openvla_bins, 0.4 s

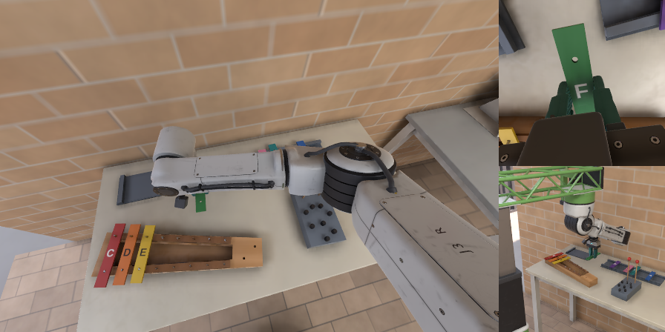R -156 75 597, 0 50 86, 99 -15 8, 29. Base. Camera 1422, 0 -51 -86

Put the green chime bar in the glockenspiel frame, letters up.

92 184 96 127 138 144 0 128 128 128
